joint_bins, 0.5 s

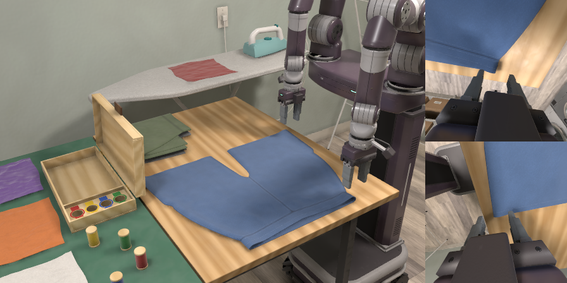R joints -8 -16 84 109 -46 0 -35, 231 -165 870, 4 0 -100, 100 -1 4, 53. L joints 17 30 33 113 14 2 -122, 342 273 868, 3 0 -100, -100 1 -3, 53. Torso joints 759. Base. Camera 1232 1011 1615, -43 -77 -48, -86 51 -4

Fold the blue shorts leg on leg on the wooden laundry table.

130 129 139 116 127 128 127 144 127 132 135 118 131 127 127 145 128 128 128 128
